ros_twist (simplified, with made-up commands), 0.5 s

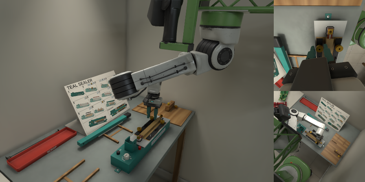R 614 -73 88, 0 0 -100, -98 -18 0, 30. Base. Camera 208 762 617, 49 -79 -37, -84 -54 3

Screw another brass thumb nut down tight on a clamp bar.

twist: {linear: {x: 0.000, y: 0.000, z: -0.001}, angular: {x: 0.00, y: 0.00, z: 1.15}}
gripper: {position: 0.030}
cmd_vel: {linear: {x: 0.000, y: 0.000}, angular: {z: 0.000}}
